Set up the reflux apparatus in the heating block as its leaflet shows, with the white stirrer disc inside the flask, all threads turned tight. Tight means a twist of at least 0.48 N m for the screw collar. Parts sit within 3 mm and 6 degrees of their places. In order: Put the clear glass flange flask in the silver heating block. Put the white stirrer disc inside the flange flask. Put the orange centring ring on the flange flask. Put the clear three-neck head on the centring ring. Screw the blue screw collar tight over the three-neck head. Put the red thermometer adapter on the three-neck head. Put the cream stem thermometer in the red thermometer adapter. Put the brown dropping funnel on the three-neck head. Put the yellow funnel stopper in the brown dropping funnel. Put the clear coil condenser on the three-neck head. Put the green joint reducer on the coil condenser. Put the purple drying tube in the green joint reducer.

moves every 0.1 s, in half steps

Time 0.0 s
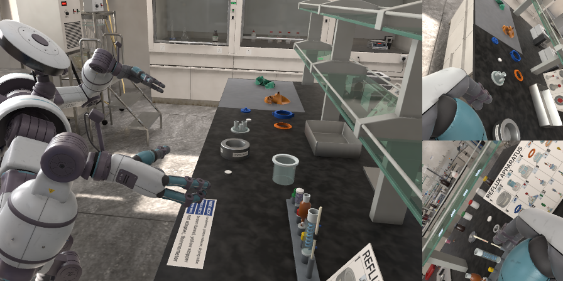C523 R487588429564520574567534433119t521486652i530630654m506630655e378669403 L440588635588532465480458411119t521513652i530370654m506370654e334623706

hold
R500502500 L500502500
Re494498504 Le492498500
Re488496508 L500502500e486492498
R500500500e484492512 Le480488497
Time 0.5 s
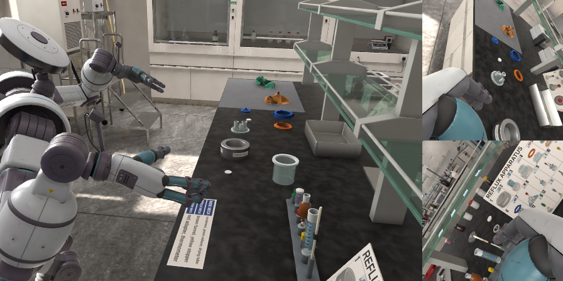C523 R487588429564520574566534433119t521486652i530630654m506630655e377668404 L440588635588532465480459411119t521513652i530370654m506370654e333622706

Re482492513 Le476486495
Re482490515 Le474484495
Re482490515 Le474482495
R500500500e484490516 Le476482495
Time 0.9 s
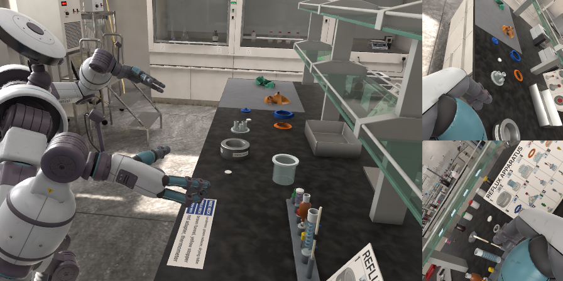C523 R487588429564520574567534433119t521486652i530630654m506630655e373666407 L440588635588532465480459411119t521513652i530370654m506370654e328619705

Re486490514 L500500500e480484497
R500498500e490492510 Le486486498
Re494494506 L500498500
hold
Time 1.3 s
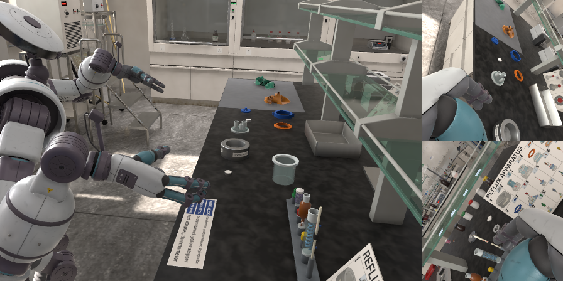C523 R487588429564520574567534433119t521486652i530630654m506630655e371665409 L440588635588533465480459411119t521513652i530370654m506370654e325616704

hold
hold
hold
R500500500 L500496500
Re496498504 L500490500e504500496
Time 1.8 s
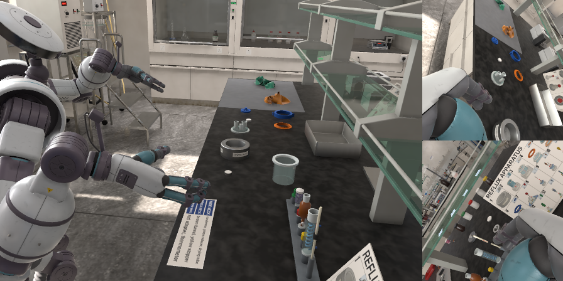C523 R487588429564520574566534433119t521486652i530630654m506630655e371665409 L440588635588533465480459411119t521513652i530370654m506370654e325616704

L500484500e504496496
Re490494508 L500480500e502490496
R500502498e490494510 L500480500e500484496
Re488492514 L500474500e500478496
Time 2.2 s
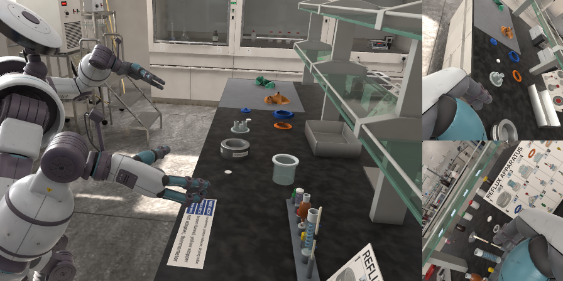C523 R487588429564520574567534433119t521486652i530630654m506630655e369664411 L440583635588533465480459411119t521513652i530370654m506370654e325614704

Re486492516 L500470500e500474496
Re483490518 L500464500e498470496
Re483488520 L500462500e498466496
Re481486521 L500458500e496462496
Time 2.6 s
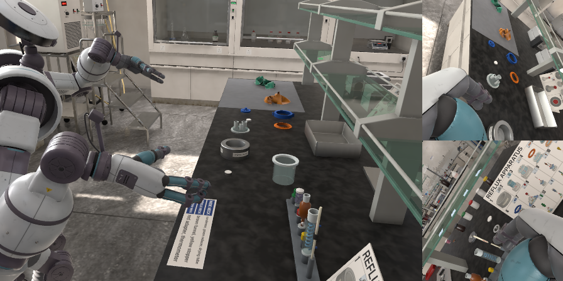C523 R487588429564520574567534433119t521486652i530630654m506630655e367662414 L440577635588532465480459411119t521513652i530370654m506370654e325608703

R500502500e481486523 L500458500e496460496
Re479484525 L498454500e494456496
Re479482525 L498452500e492454496
Re479480527 L500450500e492450496
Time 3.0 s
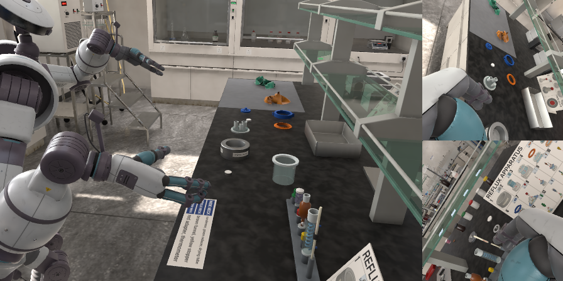C523 R487588429564520574567534433119t521486652i530630654m506630655e363658419 L440566635588532465480459411119t521513652i530370654m506370654e325600702

Re481480529 L500450498500500498500e492450496
Re481480529 L500450498e492450494
Re483478530 L500450500e492450494
Re483478530 L500450500e490448494
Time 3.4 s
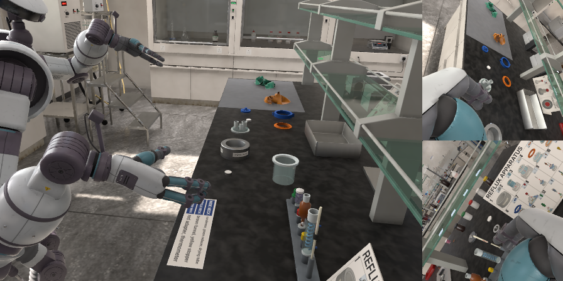C523 R487589429564520574567534433119t521486652i530630654m506630655e359654425 L440556635588532465479459411119t521513652i530370654m506370654e323589701

Re483476530 L498452500e488448494
Re483476530 L498452500e486448492
R500500498e485476532 L498454500e484450492
Re485474532 L500458500e482450489
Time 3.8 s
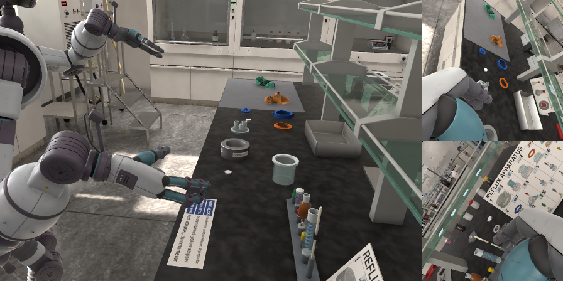C523 R487589429564520574567534433119t521486652i530630654m506630655e356650431 L439546635588532465479459411119t521513652i530370654m506370654e320579699

R500500498e485474532 L500464500e478450487
Re487476528 L500468500e478454487
Re491480524 L500472500e480462489
R500500500e493484520 L500476502e486470490
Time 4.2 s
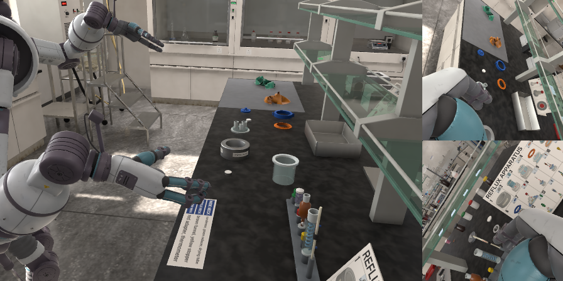C523 R487589429564520574567534433119t521486652i530630654m506630655e353645437 L440540635588532464479459411119t521513652i530370654m506370654e316570697

R500496500e496486516 L500480502e490474492
Re496488512 L500484500e492480492
L502490500500500502500e494486494
R500496500 Le498492494
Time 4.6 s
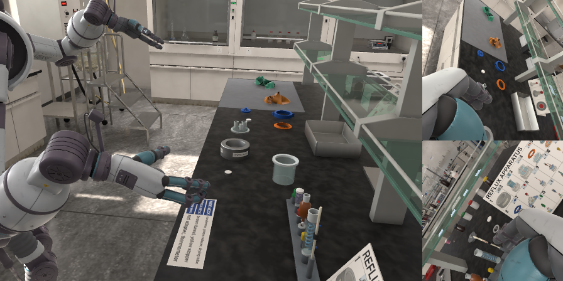C523 R487589429564520574566534433119t521486652i530630654m506630655e353643440 L440538635588532464479458411119t521513652i530370654m506370654e314566695

L502500500
L500502500
hold
hold
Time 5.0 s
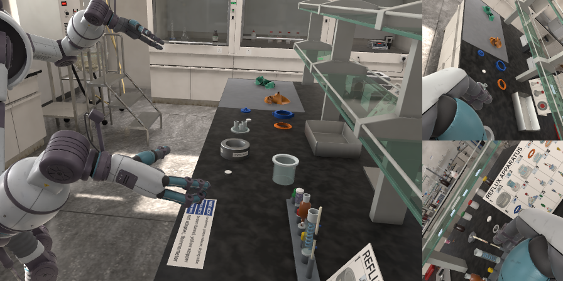C523 R487589429564521574566534433119t521486652i530630654m506630655e352642440 L440538635588532465480458411119t521513652i530370654m506370654e314566695

L500496500
hold
L500498500
Li498500500m500515500
Li495500500m500548488
Li493500499m502568459
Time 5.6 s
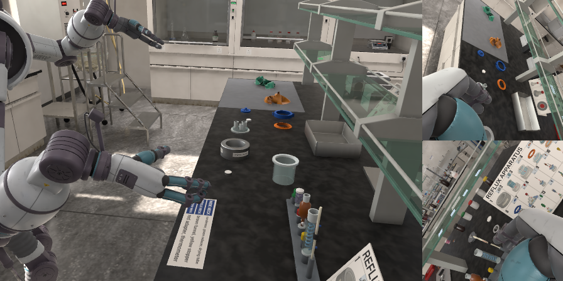C523 R487588429564520574566534433119t521486652i530630654m506630655e352642440 L440538635588532465480458411118t521514652i529370654m506380654e314566695

Li494500499m503554442
Lm503525454
Lm501506479
Lm500501494
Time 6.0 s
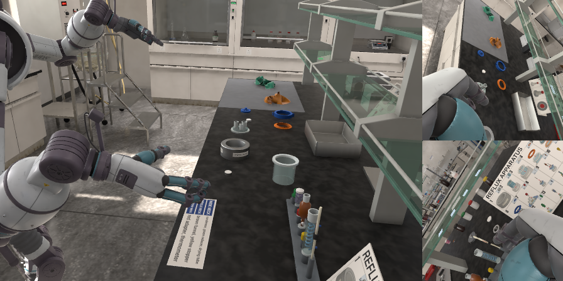C523 R487588429564520574566534433119t521486652i530630654m506630655e353642440 L440538635588532465480458411085t521514652i522371653m509445595e314566695

hold
hold
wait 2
B502503497
B506507493
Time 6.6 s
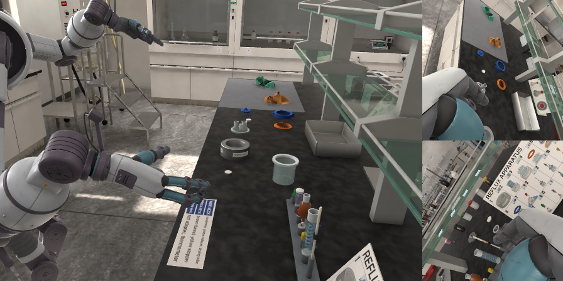C523 R487588428564520574566534433119t521486652i530630654m506630655e352642440 L440538635588532464479458411085t521514652i522371653m508445593e314566695

B511512488
B515517483
B518521479
B521525475
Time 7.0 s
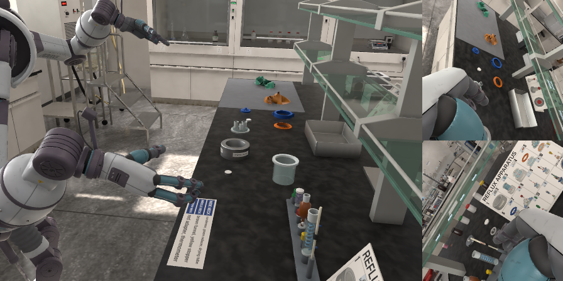C523 R483588429568520571563534430119t521486652i530630654m506630655e350642447 L447538638586532460475458413085t521514652i522371653m508445593e323566703

B524529472
B528532468
B530534465
B532536463
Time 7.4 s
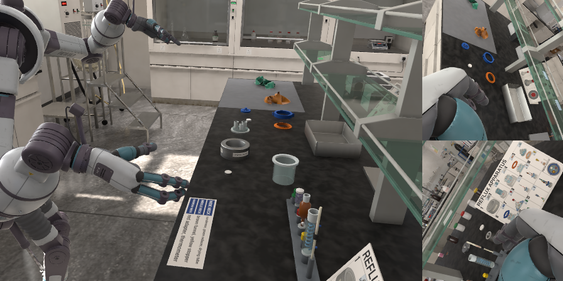C523 R476588431574520564556534424119t521486652i530630654m506630655e345642460 L459538643582532452467459415085t521514652i522371653m508445593e340566718

B534538461
B535539460
B535539459
B535539460
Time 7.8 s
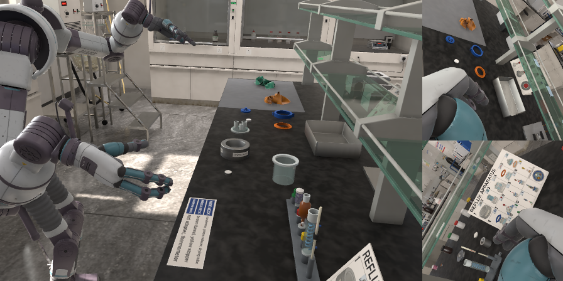C523 R468588435581520555547534419119t521486652i530630654m506630655e341642478 L475538647576532443458458419085t521514652i522371653m508445593e365566734

B535539460
B534538461
B532537463
B530535465
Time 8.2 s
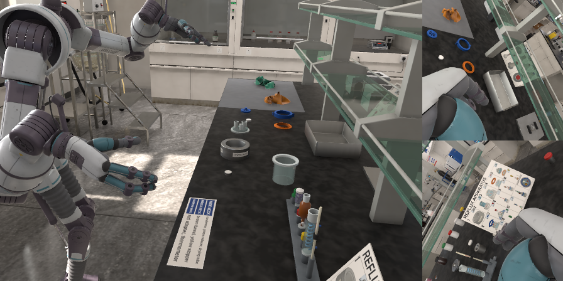C523 R461588439586520546538534414119t521486652i530630654m506630655e339642495 L490538649569532436449458424085t521514652i522371653m508445593e391566748

B528532468
B525528471
B522525475
B518521479
